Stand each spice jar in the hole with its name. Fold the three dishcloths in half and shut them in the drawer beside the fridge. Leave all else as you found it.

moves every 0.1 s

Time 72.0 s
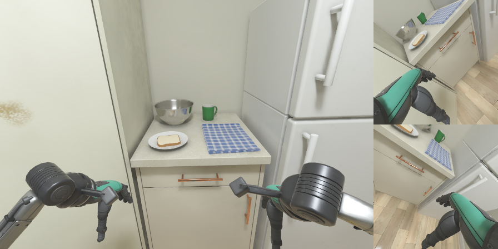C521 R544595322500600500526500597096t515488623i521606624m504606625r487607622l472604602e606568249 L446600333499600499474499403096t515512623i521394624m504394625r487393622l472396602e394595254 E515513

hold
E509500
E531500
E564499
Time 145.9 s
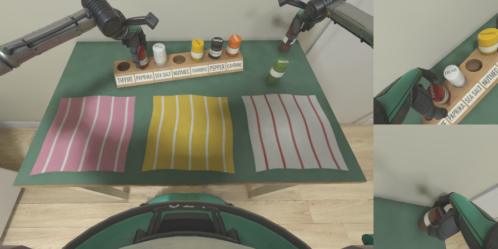C562 R599605402506599512542486590041t515517625i523573626m506572626r490541566l478539559e591547290 L457603369500600500496500400078t515500624i524407626m507407625r490459563l478460556e398551282 E500555

Ri500494500m500499500 Lr500500502
Rt500502500i500499500m500499500 Lr500500502l500500502
Rt500512499i500497499m500496499r500500499l501500499
Rt501519497i499494498m500492497r500500497l501500497
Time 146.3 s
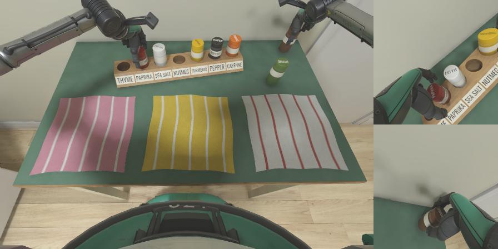C562 R599605402506599512542486590041t515515625i524570626m506571626r490541566l478539559e591546290 L457603369500600500496500400078t515500624i524407626m507407625r490459565l478460558e398551282 E500555

Rt501516497m500493497 Lr500500501l501501501
Rt501516497i499491498m500491497r500500497
Rt501516497r500500497l501500498
Rt501517497i499491498l501501498
Rm500491497r500500497l500501498
Ri499491498l500500498
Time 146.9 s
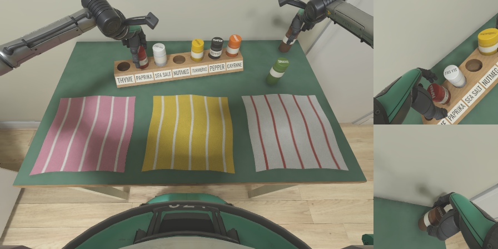C562 R599605402506599512542486590037t515518624i524570625m507570625r490540560l479540554e591547290 L457603369500600500496500400078t515500624i524407626m507407625r490460566l479461560e398551282 E500555

R500497500t501518496m499490497r500501497l500500498 L500498499t500503500i499497500m500497500
R500490499t501519496i499490498l500501498 L500494499
R499482498r500501498 L500488500
R499472497500499500500t501520496l500501499 L500481499
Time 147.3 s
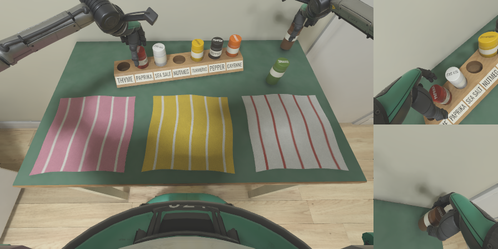C562 R598600402506599512542486590037t515518624i524570625m506570625r490541557l479541552e593545289 L457599369500600500496500400084t515502624i523404626m507404625r490460566l479461560e398551282 E500555

R497466496501498500500t501521496m500490497r499501499l500501499 L500477499
R492465493501497500500t501522495i498489497r499501499 L499474499
R484468491500495500500 L497473498
R474474488499493500500r500501499 L493477496
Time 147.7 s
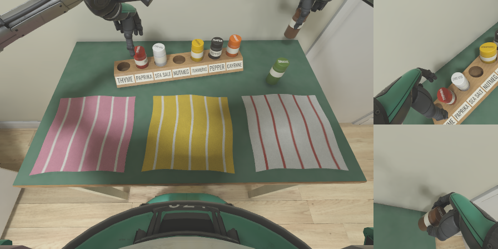C562 R593586399506599514536485592037t515518624i524569625m506570625r490542556l478542551e599540286 L456588369500600500496500400084t515503624i523404626m507404625r490460566l479461560e397547282 E500555

R466480486499492501500 L488482493
R462483485500491501500 L482489490
R461484484500491500500 L477492488500499501500
R461485484499491500500 L475495487e482492483
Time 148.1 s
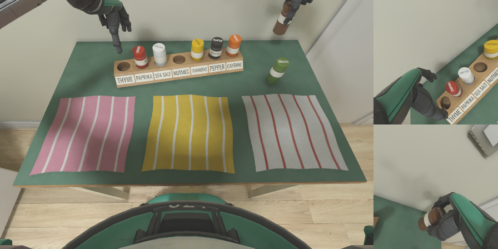C562 R577579392504599514524485596037t515518624i523569625m506570625r490543556l478542551e603538283 L448584364499600500497500400084t515503624i523404626m507404625r490460566l479461560e391545278 E500555

R462485484499491500500 L474496486500499500500
R461487486500491501500 L474496486
R460490487500492501500 L474496486500499500500
R458494490499493500500 L474496486
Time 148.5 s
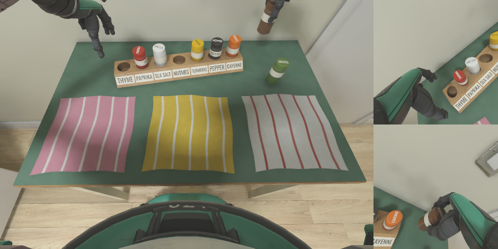C562 R560574386502599515512485598037t515518624i523569625m506570625r490543556l478542551e604537283 L437582358500600501498501400084t515503624i523404626m507404625r490460566l479461560e383542269 E500555

R457498493499493500500 L474496487499499500500
R457500494500493500500 L474496487499498500500
R457500494500494500500 L475497486
R457500493500494500500 L474497487500499500500
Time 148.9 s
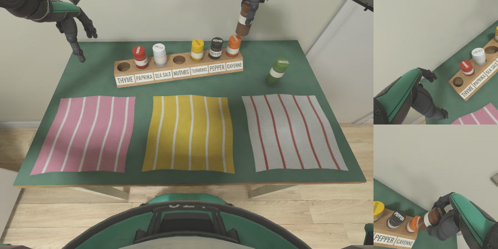C562 R541574383501599514502486599037t515518624i523569625m506570625r490543556l478542551e598538287 L426581352499600500500500400084t515503624i523404626m507404625r490460566l479461560e378539259 E500555

R456500493500493500500 L473498487500499500500
R457500494500493500500 L473500488500499500500
R457500494500494501500 L473501488500498500500
R457500494500494501500 L473501488500498500500
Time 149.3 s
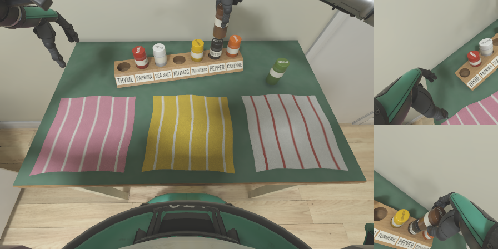C562 R522575381499599514492486599037t515518624i523569625m506570625r490543556l478542551e590538292 L414581347499600500502500400084t515503624i523404626m507404625r490460566l479461560e373536249 E500555

R457500494500494500500 L473501488500498500500
R457500494500494500500 L474501488
R457500494500493500500 L473501488500498500500
R458500494500493500500 L473501488
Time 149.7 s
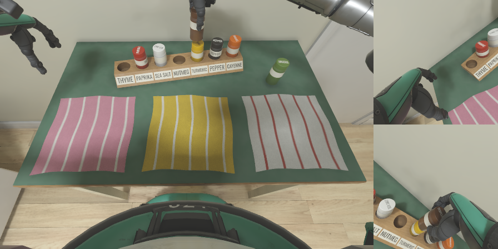C562 R503575378498599514482486597037t515518624i523569625m506570625r490543556l478542551e580538297 L402581342499600501505501400084t515503624i523404626m507404625r490460566l479461560e371531239 E500555

R461504494500494500500 L473501489500498500500
R470514495500496501500 L473502489
R481524498501497501500 L474502488499498500500
R490530499501498500500 L476501489
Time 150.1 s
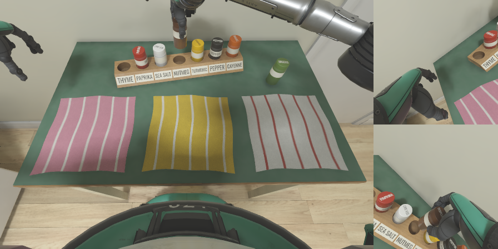C562 R491583377497599514477486596037t515518624i523569625m506570625r490543556l478542551e572541299 L391582337499600500507500400084t515503624i523404626m507404625r490460566l479461560e370527231 E500555

R496531500500499500500 L479500491500499500500
R498526500 L484500493500499500500
R499518500500499500500 L489501494500499500500
R500509500 L494501497
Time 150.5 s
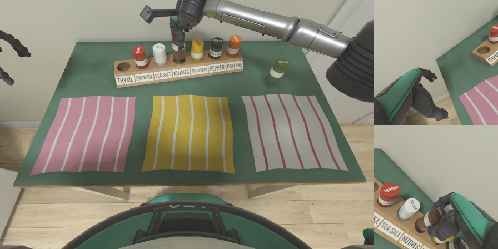C562 R490593377497599513475486596037t515518624i523569625m506570625r490543556l478542551e570545299 L384583334499600500509500400084t515503624i523404626m507404625r490460566l479461560e370525227 E500555

L498500499
hold
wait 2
R500501499
R500504499
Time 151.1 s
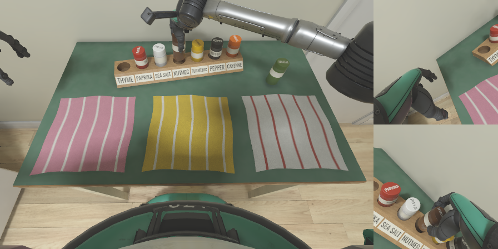C562 R490594377497599514475486596037t515518624i523569625m506570625r490543556l478542551e570546299 L384583334499600500509500400084t515503624i523404626m507404625r490460566l479461560e370524227 E500555

R500505500
R500505500
R500505499
R500505499
